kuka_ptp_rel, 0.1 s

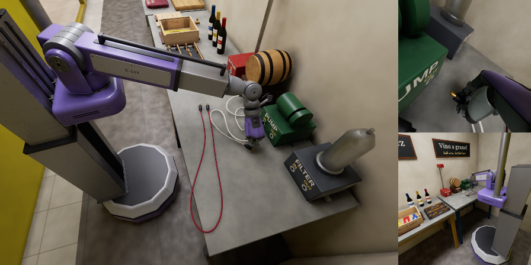R joints 24 78 151 -31 -67 84, 633 -345 862, 9 9 -99, -12 -99 -10, 12, tips 14 34 122, 24 62 123, 6 60 123, -8 28 64, -17 31 56. Torso joints 705. Base. Camera 239 -684 1522, 21 56 -80, 94 -34 1

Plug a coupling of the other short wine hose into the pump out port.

GRIP(0.0)
